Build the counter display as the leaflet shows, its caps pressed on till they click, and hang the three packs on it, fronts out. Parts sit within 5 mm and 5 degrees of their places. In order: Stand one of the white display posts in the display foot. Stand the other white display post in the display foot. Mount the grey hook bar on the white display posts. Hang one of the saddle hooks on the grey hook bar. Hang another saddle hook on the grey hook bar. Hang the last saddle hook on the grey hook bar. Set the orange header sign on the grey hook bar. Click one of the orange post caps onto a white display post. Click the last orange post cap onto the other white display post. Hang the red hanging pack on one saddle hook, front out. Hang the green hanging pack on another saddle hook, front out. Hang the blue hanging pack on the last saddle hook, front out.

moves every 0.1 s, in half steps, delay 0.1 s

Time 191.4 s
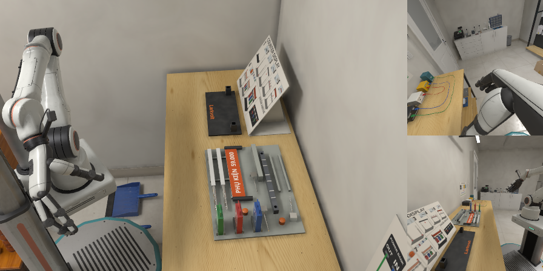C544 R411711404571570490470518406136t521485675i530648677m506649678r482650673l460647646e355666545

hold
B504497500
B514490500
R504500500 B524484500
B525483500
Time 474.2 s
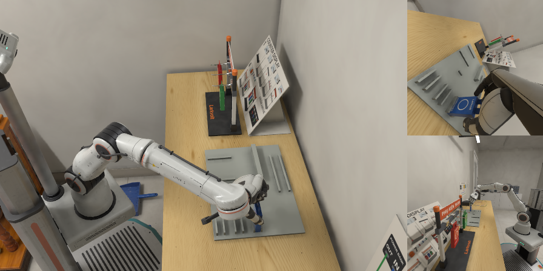C544 R535769438548588505491499600045t521521677i521612678m509562606r486557594l469555584e424703456

Ri500494500
Rt500505500i500494500
Rt500504500i500494500
Rt500504500i500494500
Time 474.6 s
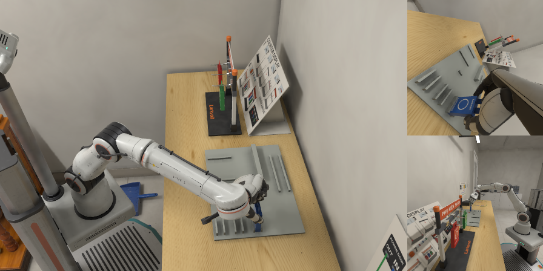C544 R535769438548588505491500600035t521527677i521605678m509562606r486557594l469555584e424703456

Rt500502500i500497500
Rt501506499i501494499m500500497r500500498l501501498
Rt501510498i501491498m500499495r500500496l501501496
Ri501490498r500500496
Rt500511498i501489498m500500495r500500496l501501496
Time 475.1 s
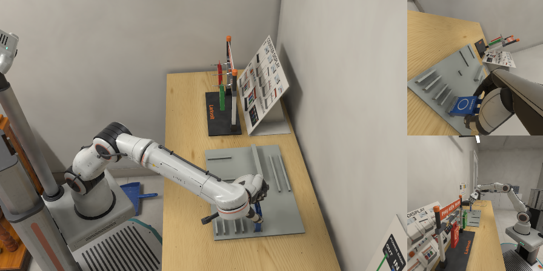C544 R535769438548588505491500600032t522528676i522602678m509562602r486557591l470556581e424703456

Rm500500495r500500496l501501497
Rm500500496r500500496l501501497
Rm500500496r500501496l500501497
Rm500500496r500501496l500501497
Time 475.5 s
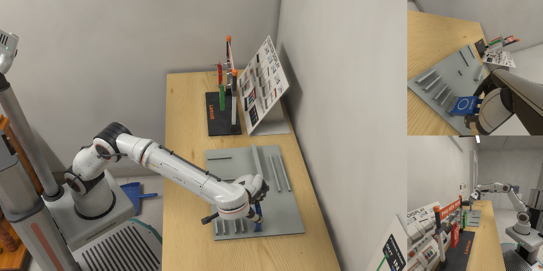C544 R535769438548588505491500600032t521529676i522602678m509562596r486557586l470557577e424703456

R499494502m500500496r499501496l500501497
R499474502m500501496r499501496l500501497
R496450507499500502500
R488442535496502507500m500502498r500502498l500501499
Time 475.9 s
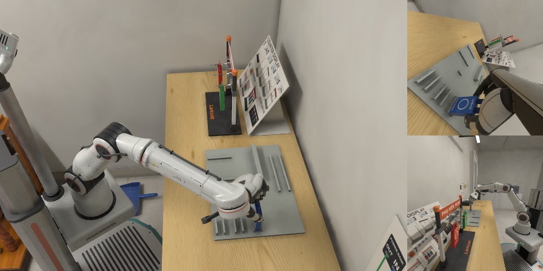C544 R535766438548588505491500600032t521529676i522602678m509562591r486559581l469559573e423703456

R478448569490502515500
R472460594488502519500
R467470602488502519500
R464476607492500516500
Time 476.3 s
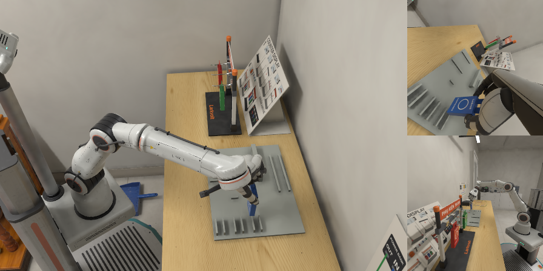C544 R531757450540592499492505600033t521529676i522602678m509564589r486560580l469560572e420698463

R463478604494498513500
R462480603495498511500
R460480602496498510500
R460480602497496508500
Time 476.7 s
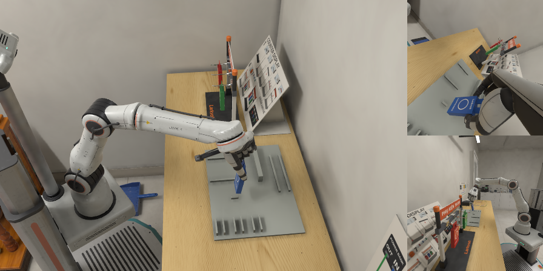C544 R522752475529595492492511599033t521529676i522602678m509564589r486560580l469560572e410691476

R459480604499496509500
R458480601500496507500
R458482601501496506500
R458484598501496506500
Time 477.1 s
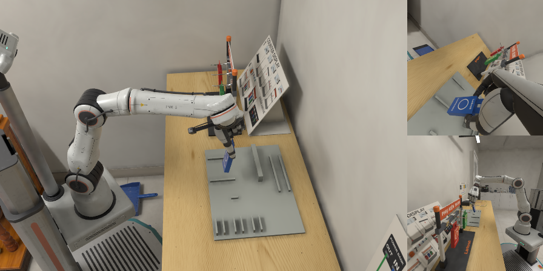C544 R513748497524596490488513598033t521529676i522602678m509564589r486560580l469560572e403688482

R457484600502496504500
R458484601503498502500
R458484601503498502500
R460484602504498500500
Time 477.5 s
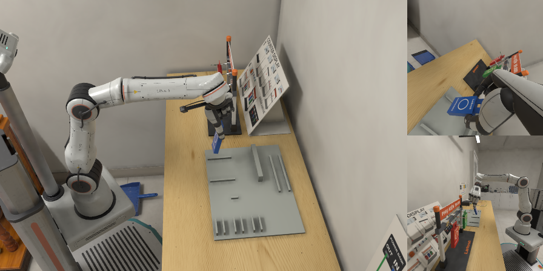C544 R505746516522597490486513598033t521529676i522602678m509564589r486560580l469560572e397687485

R460486602506498499500
R462486603506498499500
R463486604507500497500
R468488605508502495500
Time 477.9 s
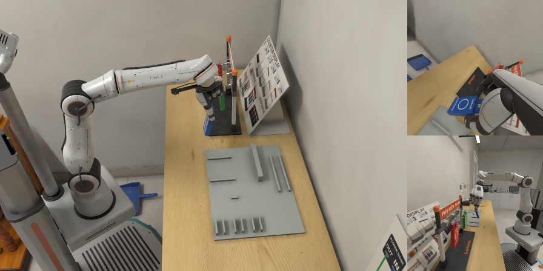C544 R496743541523597492485512598033t521529676i522602678m509564589r486560580l469560572e391685489

R472488602507502493500
R476490607506504490500
R481490606508506486500
R487490608511506483500
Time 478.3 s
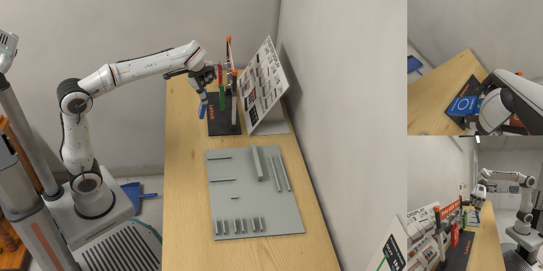C544 R491741565528596494489510599033t521529676i522602678m509564589r486560580l469560572e389685491

R496490606512506481500
R503494601511506479500
R509500588512504477500
R513510562512502481500
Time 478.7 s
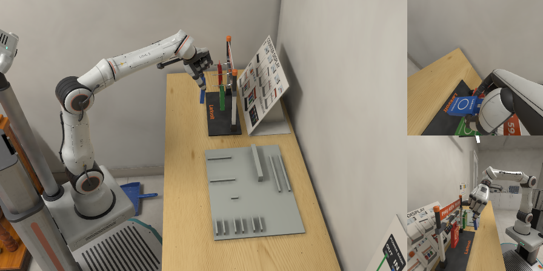C544 R490739585539592497495506600033t521529676i522602678m509564589r486560580l469560572e389685493

R515516533507500488500
R513512513504500493500
hold
hold
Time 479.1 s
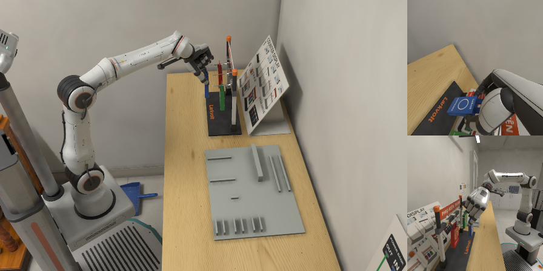C544 R494742595547588500496502600033t521529676i522602678m509564589r486560580l469560572e390686495

hold
R499498497
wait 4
R500498496
hold
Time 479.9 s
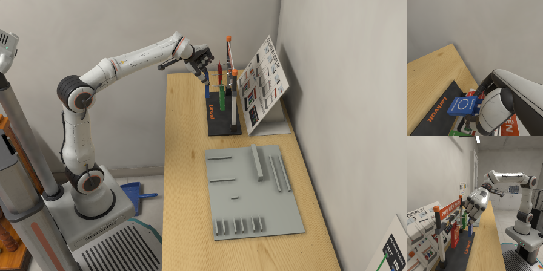C544 R494742595547588501496501600033t521529676i522602678m509564589r486560580l469560572e389686495

R500498496
hold
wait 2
R502498497501500498500
R508500495502498497500
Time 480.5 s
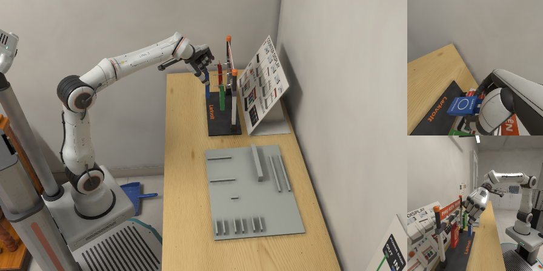C544 R494742594548588501496501600033t521529676i522602678m509564589r486560580l469560572e389686495

R508500495502498497500
R508500495502498497500
R508498498
R508500498501500498500
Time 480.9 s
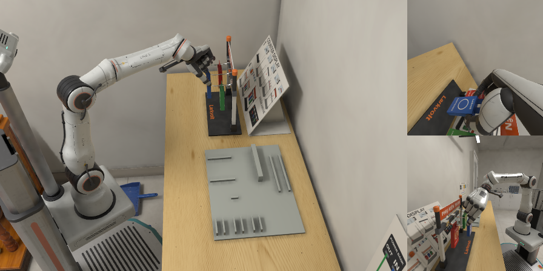C544 R496742594550587503495500600033t521529676i522602678m509564589r486560580l469560572e390686495

R508500498
R508498498
R510498499
R510498499
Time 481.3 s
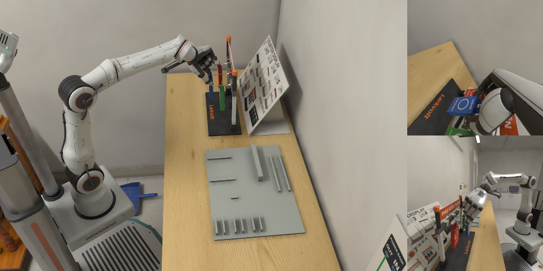C544 R498743594550587503495500600033t521529676i522602678m509564589r486560580l469560572e391686496

R508500498
R509500496
R511500497
R510500499
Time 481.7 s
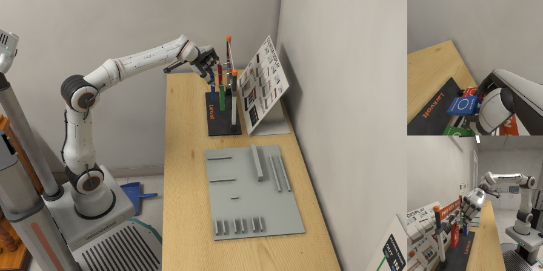C544 R500743594550587503495500600033t521529676i522602678m509564589r486560580l469560572e392686496

R508500498
R507502497
R506502499
R503504499
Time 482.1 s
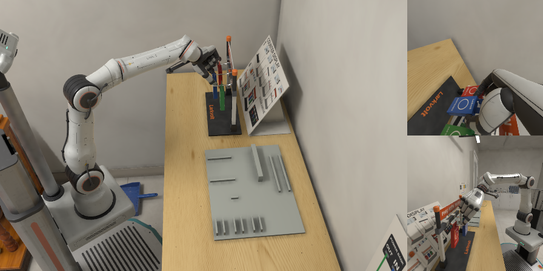C544 R502744594550587503495500600033t521529676i522602678m509564589r486560580l469560572e394687497

R501502498
hold
hold
hold
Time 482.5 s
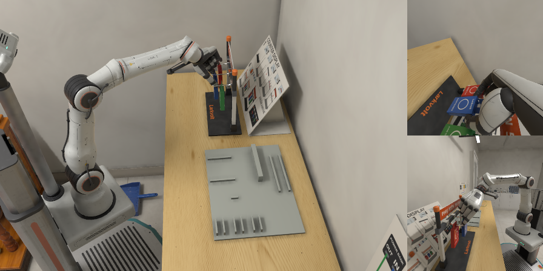C544 R503744594550587503495500600034t521528676i522602678m509564589r486560580l469560572e394687497

Rt501505499i501494499
Rt499500500i500499500
Rt500499500i500501500
Rt500499500i500502500
Rt500498500i500502500
Rt500498500i500502500
Rt500494500i500507500m500499506r500500504l501497503
Rt500495500m500499508r500498505l500498504
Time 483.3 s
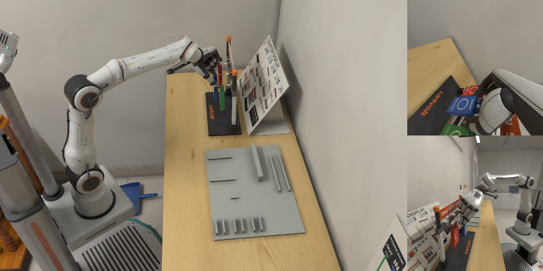C544 R503744594550587503495500600038t521525676i522606678m509564589r486560580l469560573e394687497

Rm500500508r500496506l501497508
Rm499500508r500498507l500499505
Rm499499507r500500506
Rm500499505r500501505l500500502
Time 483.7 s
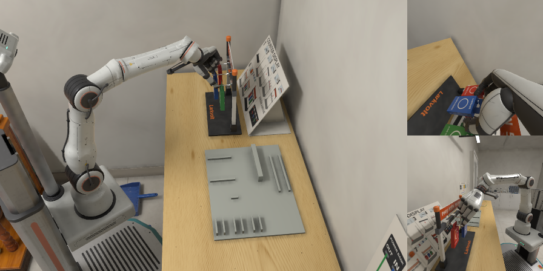C544 R503744594550587503495500600045t521521676i522612678m509563601r486557589l469556580e394687497

Rm500499503r500500503l501500502
Rr500500503l501500502
Rm500500501l501500502
hold
Rl500499502
R490498496
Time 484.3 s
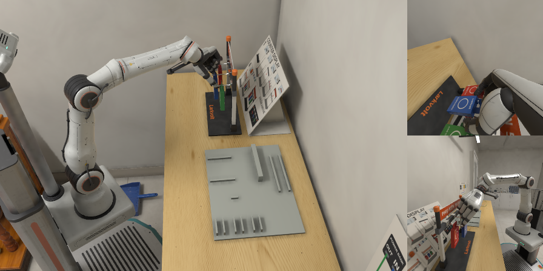C544 R503744594550587503495500600045t521521676i522612678m509562605r486557594l470556584e394687497

R476494497
R467492496
R466490498
R473494498
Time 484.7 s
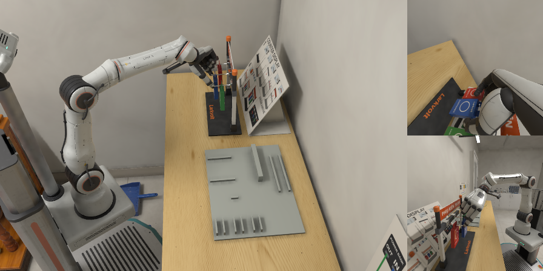C544 R497744594550586503495500600045t521521676i522612678m509562605r486557594l469555585e390686495

hold
hold
hold
R501494498t500506500i500494500
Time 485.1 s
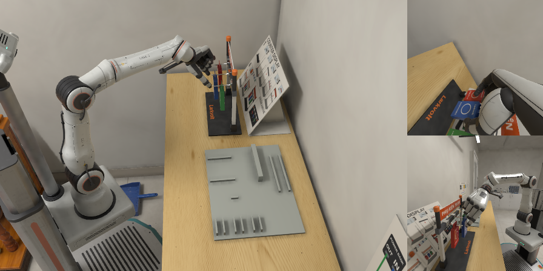C544 R495743594550586503495500600045t521521676i522612678m509562605r486557594l469555585e389685494

R501492498t500512500i500489500
R501490498499500497500t500512500i500488500
R501488498t500511500i500487500
R501486498t500509500i500487500
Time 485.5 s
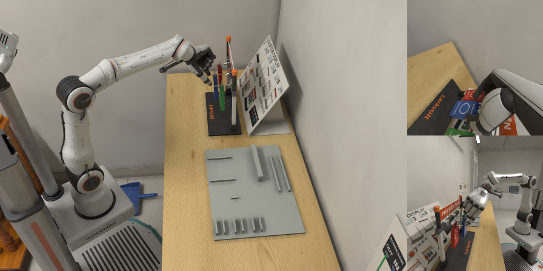C544 R496742594551586503495500600027t521532676i522600678m509562605r486557594l469555585e389685494

R501488498t500509500i500487500
R501490498499500497500t500510500i500493499
R501488498t500501500i500496499
R499490497t501509498i502488497m500500497r500500497l501501498
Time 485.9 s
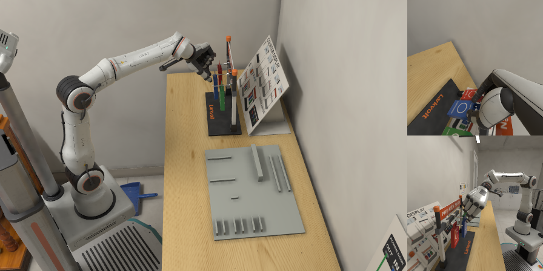C544 R496739594552585502495501600008t521544677i522586678m509562606r486557594l469555585e389686494

R501490498500502500500t500502500i500499500m499500500r499500500l501500500
R501492498t500503501m500500501
R498494499499500497500t500501500i500501500m500500501r500500501
R499494497t501510497i502490497m500500496r500500496l500501497
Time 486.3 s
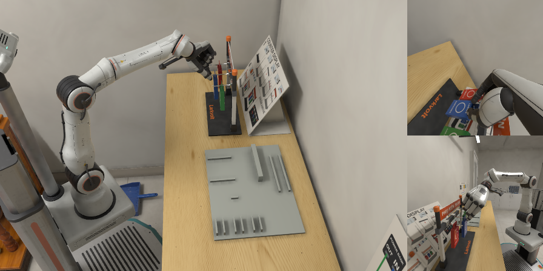C544 R497738594552585502496501600004t522547677i523583677m509562606r486557594l470555585e389686495

Rt500501500i500503501m500499500r501500500l500501500
Rt499497501m500500501r500500501l500500501
Ri498508502m500500502
hold
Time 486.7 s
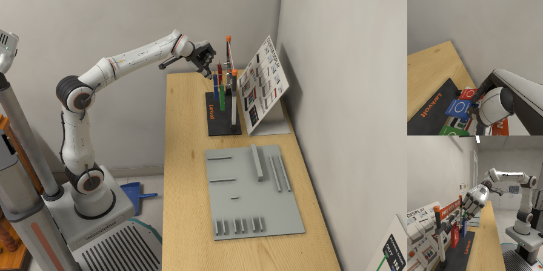C544 R497737594553585502495501600003t521549676i523584678m509562605r486557593l470556585e389685494

hold
R506498499
R513498498
R517498499
R514498500
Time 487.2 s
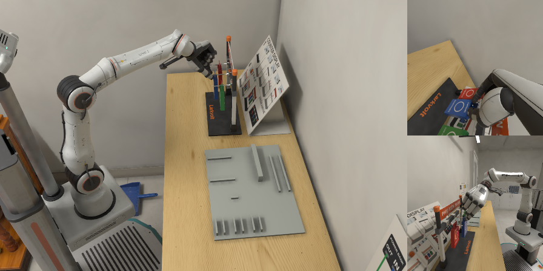C544 R499737594553585502495501600004t521548676i522585678m509562605r486557594l469555585e391686496

R513498498
R511498497
R510498499
R510500499
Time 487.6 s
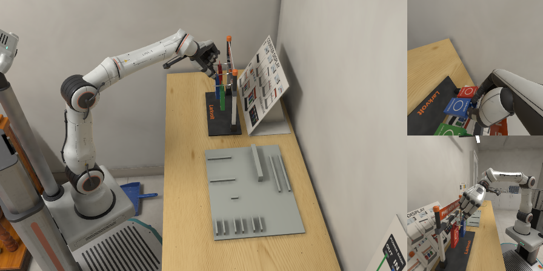C544 R502737595553585502495501600004t521548676i522585678m509562605r486557594l469555585e393686497

R510498499
R510498499
R508496498
R508498498
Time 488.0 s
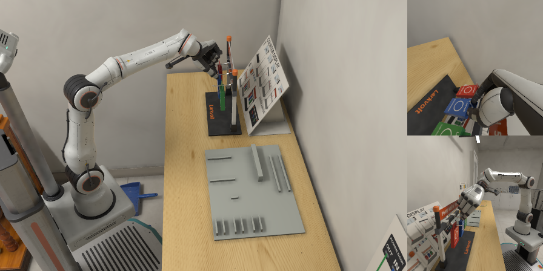C544 R504737595553585502495501600004t521548676i522585678m509562605r486557594l469555585e394687498

hold
hold
hold
R499498497
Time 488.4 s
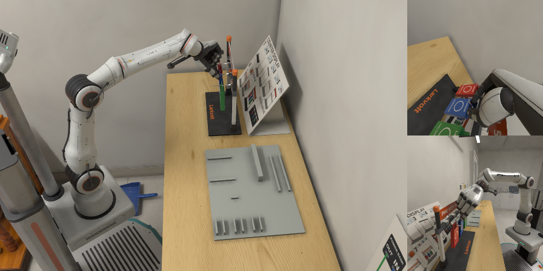C544 R505737595553585502495501600004t521548676i522585678m509562605r486557594l469555585e395687498

hold
hold
hold
hold
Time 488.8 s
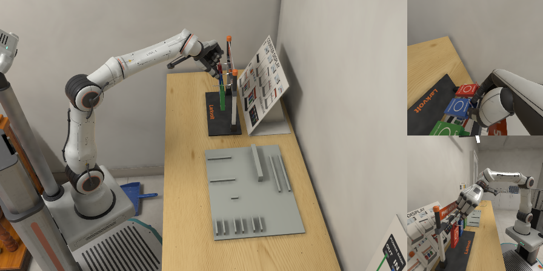C544 R505737595553585502495501600004t521548676i522585678m509562605r486557594l469555585e395687498

R479488496t500494500i499506500
R455476496t500488500i499512500
R439456495
R434440497
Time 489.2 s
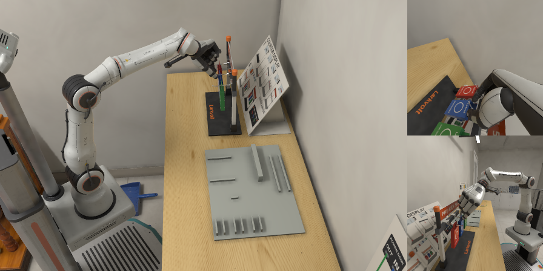C544 R501735595553585502495501600013t521542676i522590678m509562605r486557594l469555585e392686496

R439434495
R446436497
R460450496
R472466496
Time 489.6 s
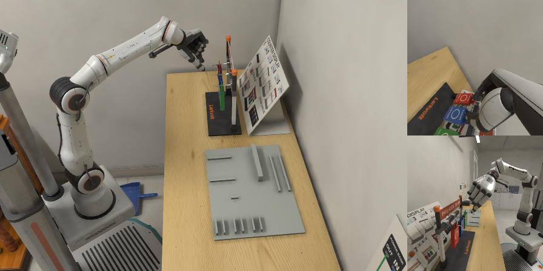C544 R487721594554584502495501600022t521536676i522596678m509562605r486557594l469555585e384685491

R485484498
hold
hold
hold
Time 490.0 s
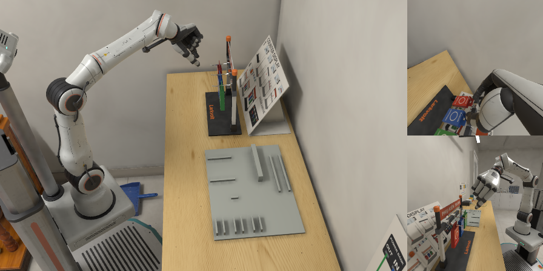C544 R484718594553585501495501600022t521536676i522596678m509562605r486557594l469555585e383684490

hold
R499498497
hold
hold
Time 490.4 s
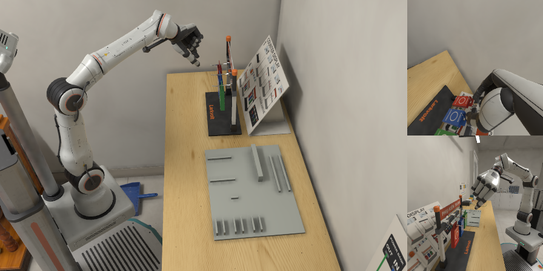C544 R484718594553585501495501600022t521536676i522596678m509562605r486557594l469555585e383685491

hold
hold
hold
hold
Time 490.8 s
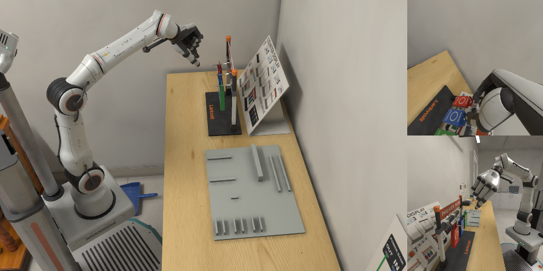C544 R484718594553585501495501600022t521536676i522596678m509562605r486557594l469555585e383685490

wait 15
Ri500501500
done
